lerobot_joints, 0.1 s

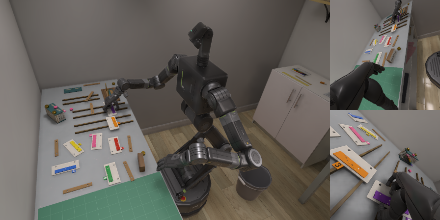R joints 10 37 -7 103 34 -68 9, 473 -337 835, 2 0 -100, 100 9 2, 35, tips 16 13 114, 15 82 115, 6 43 73, -10 40 65, -21 39 59. L joints -11 56 28 118 87 -86 -35, 327 381 965, 0 0 -100, -65 76 0, 96, tips 15 12 123, 21 -106 124, 4 -106 125, -13 -107 122, -28 -104 102. Torso joints 334. Base. Camera 661 931 1811, -35 -71 -61, -92 40 6
{"right_j1.pos": 10.4, "right_j2.pos": 37.4, "right_j3.pos": -6.8, "right_j4.pos": 103.3, "right_j5.pos": 33.8, "right_j6.pos": -68.1, "right_j7.pos": 9.1, "right_grip.pos": 36, "right_thumb_x.pos": 15.5, "right_thumb_y.pos": 12.6, "right_thumb_z.pos": 113.5, "right_index_x.pos": 15.1, "right_index_y.pos": 81.6, "right_index_z.pos": 114.5, "right_middle_x.pos": 6.5, "right_middle_y.pos": 43.1, "right_middle_z.pos": 73.4, "right_ring_x.pos": -9.8, "right_ring_y.pos": 40.1, "right_ring_z.pos": 65.2, "right_little_x.pos": -21.0, "right_little_y.pos": 38.9, "right_little_z.pos": 58.6, "left_j1.pos": -11.0, "left_j2.pos": 56.0, "left_j3.pos": 27.6, "left_j4.pos": 117.9, "left_j5.pos": 86.7, "left_j6.pos": -85.7, "left_j7.pos": -35.4, "left_grip.pos": 100, "left_thumb_x.pos": 15.0, "left_thumb_y.pos": 12.0, "left_thumb_z.pos": 123.1, "left_index_x.pos": 21.1, "left_index_y.pos": -105.7, "left_index_z.pos": 124.2, "left_middle_x.pos": 4.0, "left_middle_y.pos": -106.2, "left_middle_z.pos": 125.3, "left_ring_x.pos": -12.5, "left_ring_y.pos": -106.9, "left_ring_z.pos": 121.5, "left_little_x.pos": -28.1, "left_little_y.pos": -104.4, "left_little_z.pos": 102.2, "t1.pos": 334.2, "forward.pos": 0.0, "left.pos": 0.0, "turn_left.pos": 0.0}

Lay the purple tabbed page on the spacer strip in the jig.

{"right_j1.pos": 11.0, "right_j2.pos": 38.0, "right_j3.pos": -6.4, "right_j4.pos": 104.5, "right_j5.pos": 34.4, "right_j6.pos": -69.7, "right_j7.pos": 9.7, "right_grip.pos": 19, "right_thumb_x.pos": 15.6, "right_thumb_y.pos": 16.5, "right_thumb_z.pos": 113.5, "right_index_x.pos": 15.5, "right_index_y.pos": 77.5, "right_index_z.pos": 113.1, "right_middle_x.pos": 6.5, "right_middle_y.pos": 43.2, "right_middle_z.pos": 69.8, "right_ring_x.pos": -10.1, "right_ring_y.pos": 40.4, "right_ring_z.pos": 61.5, "right_little_x.pos": -21.0, "right_little_y.pos": 38.9, "right_little_z.pos": 55.6, "left_j1.pos": -11.0, "left_j2.pos": 56.0, "left_j3.pos": 27.6, "left_j4.pos": 117.9, "left_j5.pos": 86.7, "left_j6.pos": -85.7, "left_j7.pos": -35.4, "left_grip.pos": 100, "left_thumb_x.pos": 15.0, "left_thumb_y.pos": 11.9, "left_thumb_z.pos": 123.1, "left_index_x.pos": 21.1, "left_index_y.pos": -105.6, "left_index_z.pos": 124.2, "left_middle_x.pos": 4.0, "left_middle_y.pos": -106.2, "left_middle_z.pos": 125.3, "left_ring_x.pos": -12.6, "left_ring_y.pos": -106.9, "left_ring_z.pos": 121.5, "left_little_x.pos": -28.1, "left_little_y.pos": -104.4, "left_little_z.pos": 102.2, "t1.pos": 334.2, "forward.pos": 0.0, "left.pos": 0.0, "turn_left.pos": 0.0}
